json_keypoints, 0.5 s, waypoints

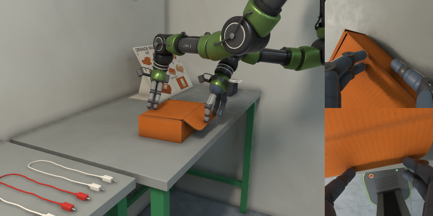R 395 -23 67, 18 -2 -98, -16 -99 -1, 77, tips 0 -48 145, 12 47 146, -12 47 147. L 617 13 84, 1 50 -86, 47 -77 -44, 40, tips 0 29 145, 12 -28 147, -12 -29 147. Base. Camera 153 983 387, 38 -88 -28, -92 -40 -1
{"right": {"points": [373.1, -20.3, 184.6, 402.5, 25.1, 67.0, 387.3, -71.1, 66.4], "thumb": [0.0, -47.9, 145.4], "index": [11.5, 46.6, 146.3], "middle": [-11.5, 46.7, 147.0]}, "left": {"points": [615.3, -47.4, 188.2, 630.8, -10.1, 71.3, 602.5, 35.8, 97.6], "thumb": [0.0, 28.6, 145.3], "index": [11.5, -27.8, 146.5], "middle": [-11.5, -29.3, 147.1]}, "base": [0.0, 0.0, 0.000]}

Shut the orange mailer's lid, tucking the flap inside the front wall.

{"right": {"points": [384.4, -20.7, 152.4, 412.1, 22.8, 33.9, 397.1, -72.2, 34.5], "thumb": [0.0, -48.0, 145.8], "index": [11.5, 46.5, 146.3], "middle": [-11.5, 46.6, 147.0]}, "left": {"points": [614.8, -37.0, 189.4, 627.9, -2.6, 73.1, 620.4, 36.0, 91.9], "thumb": [0.0, 28.8, 145.3], "index": [11.5, -27.8, 146.9], "middle": [-11.5, -18.3, 145.1]}, "base": [0.0, 0.1, 0.000]}
